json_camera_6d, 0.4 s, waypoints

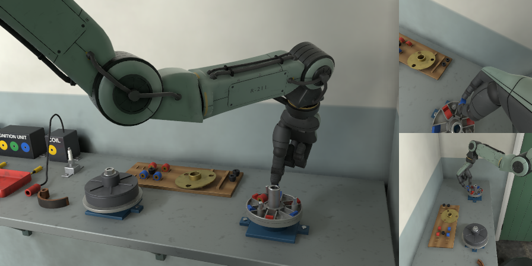R 169 93 902, -25 96 11, 37 -1 93, 5, tips 19 39 149, 21 72 150, 9 54 76, -13 51 67. Base. Camera 493, -5 -94 -34
{"arm": {"position": [0.169, 0.093, 0.902], "rotation": [-0.894, -0.275, 0.354, 0.370, -0.008, 0.929], "gripper": 0.005, "thumb": [0.019, 0.039, 0.149], "index": [0.021, 0.072, 0.150], "middle": [0.009, 0.054, 0.076], "ring": [-0.013, 0.051, 0.067]}, "base": [0.000, 0.000, 0.000]}

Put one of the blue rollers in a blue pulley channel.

{"arm": {"position": [0.174, 0.109, 0.898], "rotation": [-0.903, -0.263, 0.341, 0.356, -0.009, 0.935], "gripper": 0.000, "thumb": [0.021, 0.049, 0.146], "index": [0.023, 0.061, 0.147], "middle": [0.009, 0.054, 0.075], "ring": [-0.013, 0.051, 0.067]}, "base": [0.000, 0.000, 0.000]}
